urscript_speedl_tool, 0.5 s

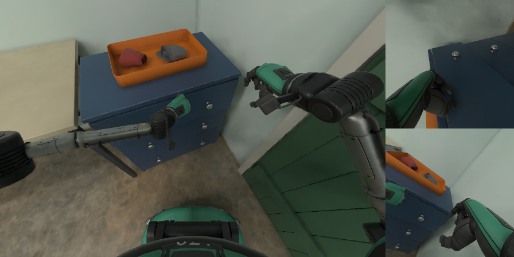R 171 299 314, -9 93 36, -22 -37 90, 32, tips 15 14 124, 15 79 126, 6 43 74, -10 40 65, -22 40 59. L -71 468 424, -35 50 79, -92 -1 -40, 3, tips 16 -34 123, 16 -60 124, 7 -44 69, -10 -41 61, -21 -40 55. Base. Head 0 45. Camera 1201, 0 84 54, 100 0 0

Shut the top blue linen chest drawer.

speedl(in_tool([0.000, 0.000, 0.000, 0.00, 0.00, 0.00]), a=5) # right
rq_move(170) # right
set_thumb([0.000, 0.000, 0.000]) # right
set_index([0.000, 0.000, 0.000]) # right
set_middle([0.000, 0.000, 0.000]) # right
set_ring([0.000, 0.000, 0.000]) # right
set_little([0.000, 0.000, 0.000]) # right
speedl(in_tool([-0.006, 0.000, 0.010, 0.00, 0.00, 0.00]), a=5) # left
rq_move(236) # left
set_thumb([0.000, 0.002, 0.001]) # left
set_index([0.000, -0.003, 0.001]) # left
set_middle([0.000, 0.000, 0.002]) # left
set_ring([0.000, 0.002, 0.005]) # left
set_little([-0.001, 0.001, 0.002]) # left
set_base([0.000, 0.000, 0.000])
set_head([0.00, 0.00])
